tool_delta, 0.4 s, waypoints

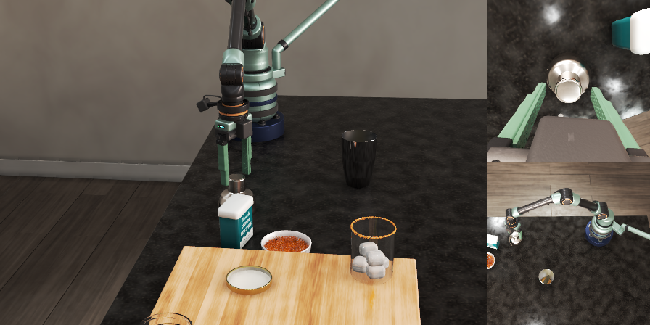R -40 689 1558, 0 100 1, -64 0 -77, 64. Camera 781, -1 39 92, 100 3 0

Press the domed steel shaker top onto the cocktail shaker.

R500500519499500501500
